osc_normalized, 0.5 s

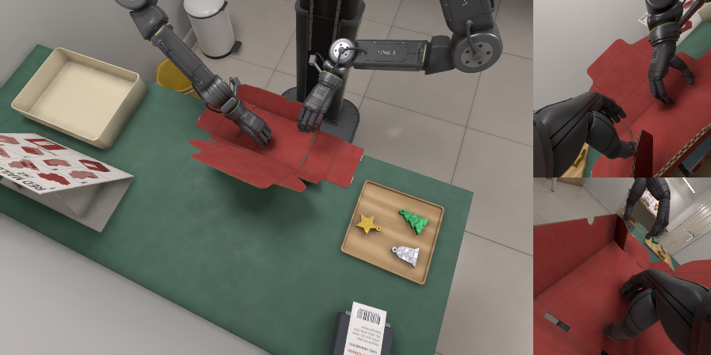R 393 -47 15, 1 -1 -100, 6 100 -1, 53, tips 13 7 105, 17 72 105, 4 72 105, -10 72 102, -23 74 92. L 338 93 83, 38 -7 -92, -91 16 -39, 42, tips 12 -14 104, 18 -68 106, 3 -68 105, -10 -68 102, -23 -70 92. Base. Camera 778 244 869, -29 -22 -93, -40 91 -9

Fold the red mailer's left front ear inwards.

[0.000, 0.000, 0.000, 0.000, 0.000, 0.000, -0.45, 0.000, 0.000, 0.000, 0.000, 0.000, 0.000, -0.003, 0.007, 0.000, 0.000, 0.000, 0.000, 0.000, 0.000, 0.000, -0.112, -0.088, -0.113, 0.052, 0.287, -0.008, -0.08, 0.007, 0.015, -0.003, 0.000, 0.000, 0.000, 0.000, 0.000, 0.000, 0.000, 0.000, 0.000, 0.000, 0.000, 0.000, 0.000, 0.000, 0.000]
